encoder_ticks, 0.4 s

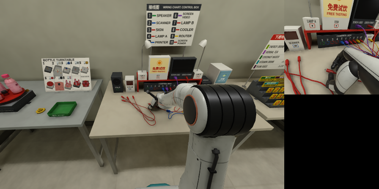R joints 1 14 119 -94 -3 138, 703 45 -1, 28 43 -86, 84 -54 0, 5, tips 24 47 154, 25 86 157, 8 61 105, -14 57 94, -30 55 84. Torso joints 341. Base. Head -3 37. Camera 28 152 622, 80 -4 -60, -5 -100 0
2063,2206,3405,980,2019,3616,5,24,47,154,25,86,157,8,61,105,-14,57,94,-30,55,84,341,0,0,2048,2015,2468

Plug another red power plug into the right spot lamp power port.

2063,2206,3405,995,2019,3602,0,24,52,154,26,79,157,8,62,105,-14,58,94,-30,55,84,341,0,0,2048,2015,2468
